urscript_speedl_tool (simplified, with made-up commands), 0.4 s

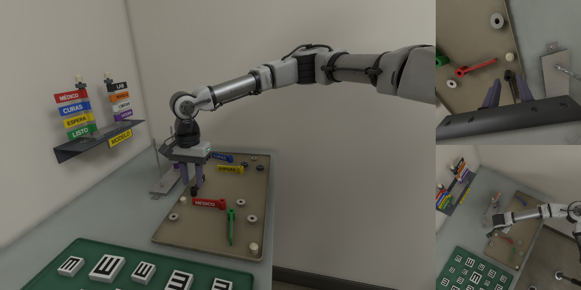R -91 330 531, 0 100 0, -95 0 33, 33. Camera 381, -2 38 92, 100 5 0

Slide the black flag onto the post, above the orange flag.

speedl(in_tool([0.002, 0.001, 0.049, 0.00, 0.00, 0.00]), a=5)
rq_move(179)
